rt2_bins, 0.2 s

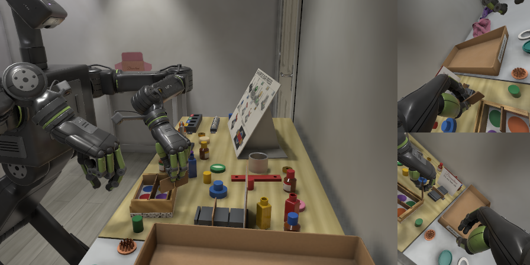R 380 -269 1023, -1 0 -100, 97 25 0, 12, tips 15 33 125, 23 60 125, 6 60 126, -10 40 66, -21 39 60. L 441 -51 933, 10 -4 -99, -83 55 -10, 0, tips 15 -41 124, 23 -54 125, 6 -54 125, -10 -43 56, -22 -42 51. Base. Camera 711 -730 1306, -26 91 -33, 96 27 -3

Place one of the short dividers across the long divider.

0 128 128 128 128 128 128 223 128 128 128 128 128 128 128 128 128 128 128 128 128 128 128 118 130 129 128 129 101 255 128 128 128 128 128 128 128 128 128 128 128 128 128 128 128 128 128 128
